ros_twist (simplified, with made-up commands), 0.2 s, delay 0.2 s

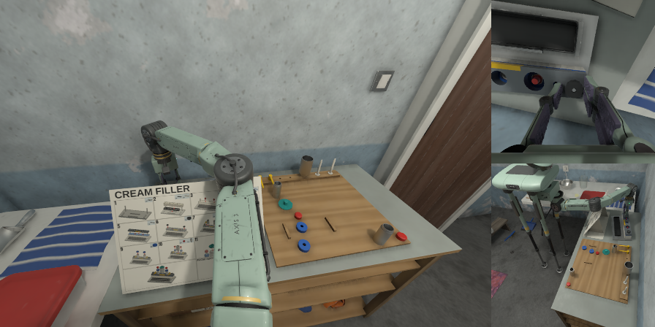R 839 215 877, 0 0 -100, -29 96 0, 37. Base. Head -9 34. Camera 244 -13 1361, 82 -12 -55, -15 -99 0

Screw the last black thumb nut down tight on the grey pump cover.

twist: {linear: {x: 0.000, y: 0.000, z: 0.000}, angular: {x: 0.02, y: 0.00, z: 0.00}}
gripper: {position: 0.019}
cmd_vel: {linear: {x: 0.000, y: 0.000}, angular: {z: 0.00}}
head: {pan: 0.00, tilt: 0.00}
